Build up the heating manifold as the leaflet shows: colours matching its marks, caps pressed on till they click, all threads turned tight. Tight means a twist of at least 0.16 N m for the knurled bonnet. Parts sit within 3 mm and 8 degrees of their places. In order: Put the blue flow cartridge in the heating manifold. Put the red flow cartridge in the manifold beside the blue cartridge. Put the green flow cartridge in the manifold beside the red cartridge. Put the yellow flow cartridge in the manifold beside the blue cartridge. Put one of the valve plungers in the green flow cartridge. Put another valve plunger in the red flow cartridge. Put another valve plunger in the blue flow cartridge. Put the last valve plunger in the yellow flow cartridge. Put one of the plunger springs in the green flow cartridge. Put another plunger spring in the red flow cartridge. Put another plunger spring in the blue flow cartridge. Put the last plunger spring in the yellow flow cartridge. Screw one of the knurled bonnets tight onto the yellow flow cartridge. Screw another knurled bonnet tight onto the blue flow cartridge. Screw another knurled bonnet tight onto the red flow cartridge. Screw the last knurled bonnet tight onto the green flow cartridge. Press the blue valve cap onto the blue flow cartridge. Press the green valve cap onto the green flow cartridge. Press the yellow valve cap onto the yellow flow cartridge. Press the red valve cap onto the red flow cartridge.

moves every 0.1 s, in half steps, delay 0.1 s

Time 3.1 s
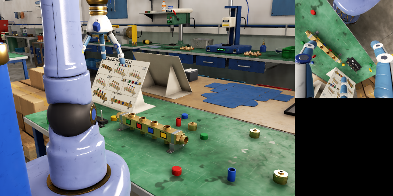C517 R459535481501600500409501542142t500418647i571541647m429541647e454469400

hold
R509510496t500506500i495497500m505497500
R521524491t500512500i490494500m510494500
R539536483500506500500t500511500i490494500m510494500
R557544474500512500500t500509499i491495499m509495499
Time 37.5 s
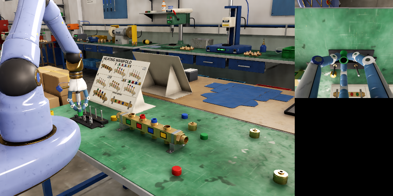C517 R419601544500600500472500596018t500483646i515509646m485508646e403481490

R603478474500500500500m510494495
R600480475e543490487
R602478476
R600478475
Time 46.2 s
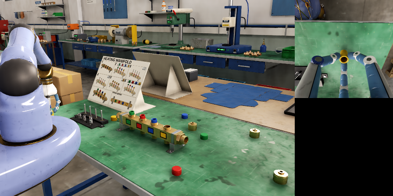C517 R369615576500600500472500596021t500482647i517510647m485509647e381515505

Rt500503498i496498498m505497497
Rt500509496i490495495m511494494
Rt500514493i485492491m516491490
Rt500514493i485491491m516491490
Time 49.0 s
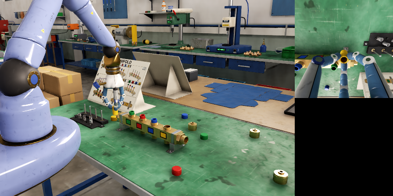C517 R464593523500600500471500596018t500483646i516508646m486508646e427473479

R595482447e542498477
R595482447
R597482448
R595482447
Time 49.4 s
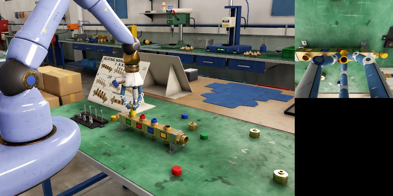C517 R485589511500600500471500596018t500483646i516508646m486508646e436473474

R593482446
R595484447
R594488449
R578504456
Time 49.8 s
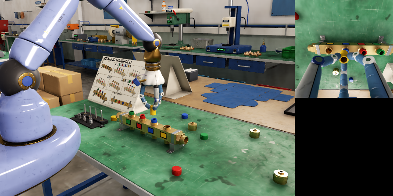C517 R506585499500600500471500596018t500483646i516508646m486508646e447475469

R559522466
R536532481
R516532491e515518510
R504520497
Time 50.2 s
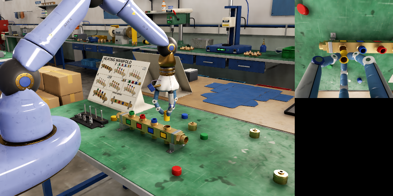C517 R517590493500600500471500596018t500483646i516508646m486508646e456480468

R500510500
R500504500
hold
hold
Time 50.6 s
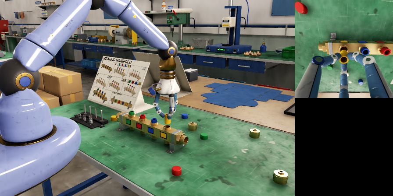C517 R518593493500600500472500596018t500483646i516508646m486508646e457482469

hold
R498502499
R497506496
R496508495
R497508496
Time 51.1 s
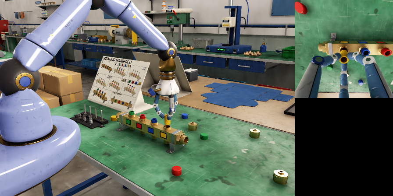C517 R517594493500600500472500596018t500483646i516508646m486508646e457482469

R498508499
R500510500
R500510500
R500510500
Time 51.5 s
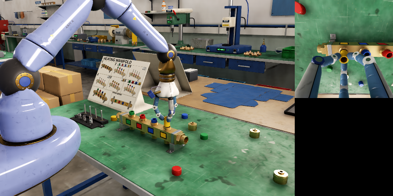C517 R517596492500600500471500596018t500483646i516508646m486508646e457482469

R500510500
R500510500
R500508500
R500508500
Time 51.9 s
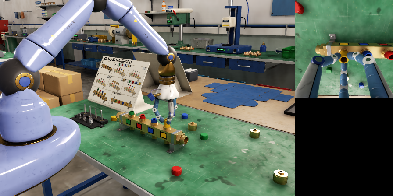C517 R517598492500600500471500596018t500483646i516508646m486508646e458484470

R501510498
R501510498
R500510500
R500510500
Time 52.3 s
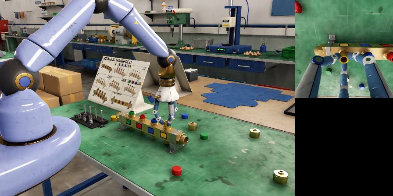C517 R517600492500600500471500596018t500483646i516508646m486508646e459485470

R500510500
R500508500
R500506500
R500500500
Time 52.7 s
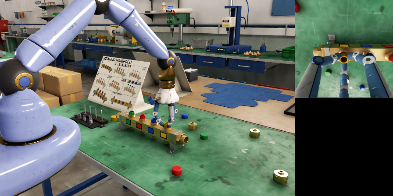C517 R517602492500600500471500596018t500483646i516508646m487508646e460486471

Ri485491491m514491492
hold
hold
hold
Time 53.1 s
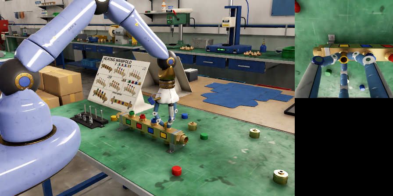C517 R517602492500600500471500596018t500483646i516508646m487508646e460486471

hold
R500498500t500507497i492495496m507495496
Rt500499500i499500500m501500500
R500496500i501500500m499500500
R500494500t500499500i501501500m499501500
R500486500t500498500i502501500m499501500
R497476501t500498500m498501500
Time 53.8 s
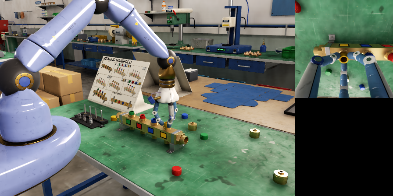C517 R517601492500600500471500596022t500481647i517509646m485509647e459485470

R490464506t500496500i504502500m495502500
R480454516i502502500
R457460533m497502500
R437472548
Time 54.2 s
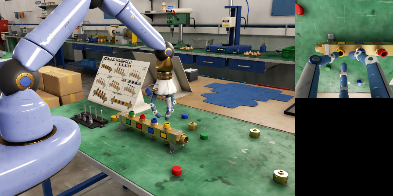C517 R514592495501600500472500596030t500477647i520511646m480511647e455481469

R427486558m499501500
R423498563
R420504563
R420502563
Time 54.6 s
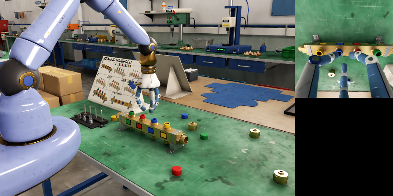C517 R498590508501600500471500596031t500476647i520512646m479512647e446476473

R420502563
R420502563e455500528
R420504563
R420504563
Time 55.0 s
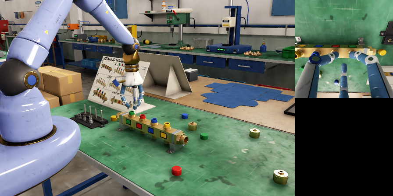C517 R480591522501600500471500596031t500476647i520512646m479512647e436476478

R421502562
R420502563
R420504563
R421504562
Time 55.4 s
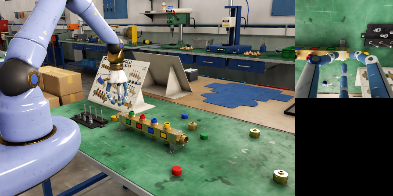C517 R463591536500600500472500596031t500476647i520512646m479512647e428477484

R421504562
R424506561
R436518551e466524529
R449530539e473528529
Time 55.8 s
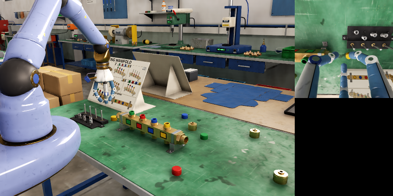C517 R446593549500600500472501596031t500476647i520512646m479512647e420481489

R469532524e486524522
R488528509
R496518503
R499510502
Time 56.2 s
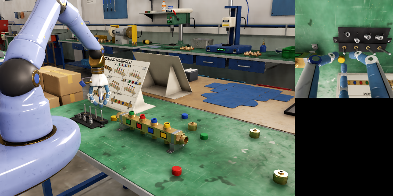C517 R440599553500600500472501596031t500476647i520512646m479512647e416486495

hold
hold
hold
R502508501500502500500t500506500i496498500m505497500
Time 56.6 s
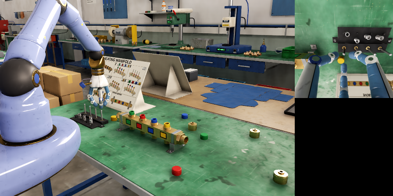C517 R440600554500600500472500596031t500476647i520512646m479512647e416487495

R501518503
R501528503t500506500i496498500m505497500
R501530503t500506500i496498500m505497500
R502528501t500505500i496498500m505497500
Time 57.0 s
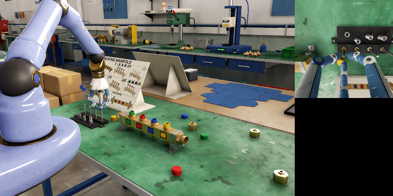C517 R440605554500600500472500596020t500483647i516510646m484509647e416489497

R502522501t500506500i496498500m505497500
R500514500t500506500i496497500m505497500
R500506500t500506499i496497500m505497499
Rt500506499i496497500m505497499
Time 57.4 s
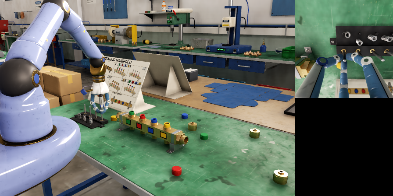C517 R440609554500600500472500596007t500490647i512507647m490506647e417492499

Rt500501499i499500499m502499499
Rt500504497i494497496m507496496
Rt500508495i489494493m512493493
Rt500511494i486492492m514492491
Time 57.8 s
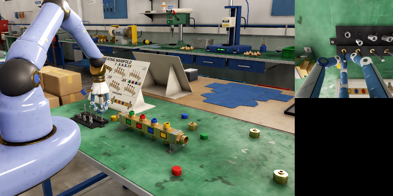C517 R440609554500600500472500596004t500492646i511506646m492505647e417492499

Rt500510495
hold
R500498500
R500490500
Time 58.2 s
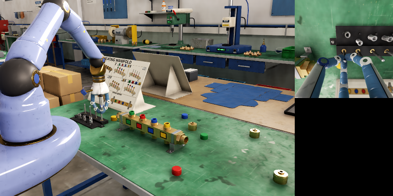C517 R440609554500600500472500596002t500493646i510506646m492504646e417492499

R501478498
R502462496
R507448495
R521438486
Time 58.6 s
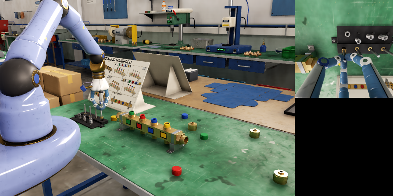C517 R441603554500600500472500596002t500493646i510506646m492504646e417489497

R541438475
R558448461
R569458453
R574466452
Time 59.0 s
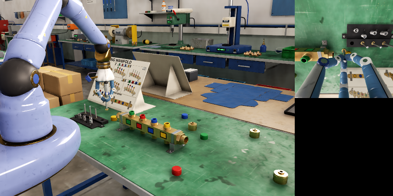C517 R451591547500600500472500596002t500493646i510506646m492504646e420481490

R575472450e526480473
R576474448
R575474450
R568478455
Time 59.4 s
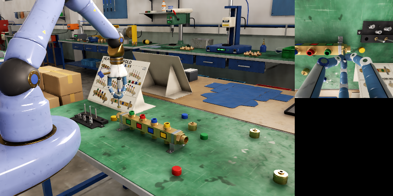C517 R467585536500600500472500596002t500493646i510506646m492504646e426476483

R555486462500500500500
R540498472
R526508482
R511510492
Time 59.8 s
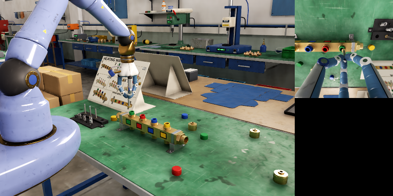C517 R478583529500600500472500596002t500493646i510506646m492504646e432475479

R504506497
hold
R500502500
hold
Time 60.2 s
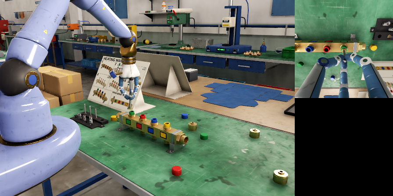C517 R479584528500600500472500596002t500493646i510506646m492504646e433475479

R500500500
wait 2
R503500499511500497500
R505502498519500494500
R504500497514500496500
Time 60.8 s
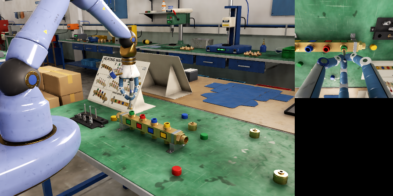C517 R479585528501600503472497596002t500493646i510506646m492504646e433474478

R503500499505500498500i487492492m513494492
hold
hold
hold
